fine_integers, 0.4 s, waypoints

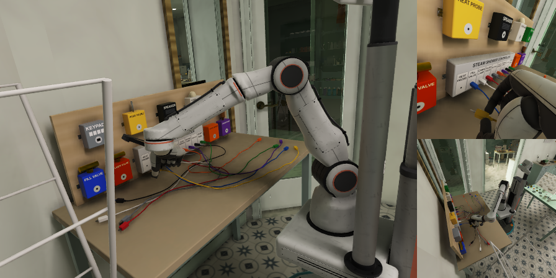R 644 255 71, 44 0 -90, 41 -89 20, 1, tips 25 51 154, 26 82 156, 9 64 89, -14 61 80, -31 59 72. Base. Camera -161 821 485, 65 -70 -30, -75 -65 -10
64384,25468,7141,28828,6926,6651,114,2459,5055,15356,2563,8229,15585,921,6368,8926,-1411,6104,7967,-3101,5925,7250,0,0,0

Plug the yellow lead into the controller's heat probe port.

68544,22051,5390,28361,2188,6156,0,2649,6193,14847,2774,7080,14982,924,6371,8917,-1430,6144,7931,-3045,5924,7261,3,3,0
